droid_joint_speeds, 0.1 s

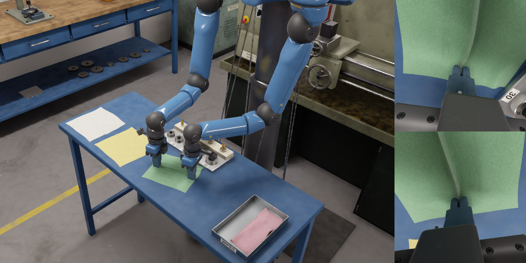R joints -9 6 87 0 -92 -96, 501 -155 14, 0 0 -100, 97 26 0, 2. L joints -31 8 85 0 -92 -45, 459 6 15, -1 0 -100, -97 -25 1, 2. Torso joints 796. Base. Camera 1381 792 1141, -62 -51 -59, -65 76 3

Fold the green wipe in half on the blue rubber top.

[-0.01, 0.01, 0.20, 0.00, -0.20, 0.01, 1.00, 0.01, 0.01, 0.20, 0.00, -0.22, -0.01, 1.00, 0.000, 0.000, 0.000, 0.00]
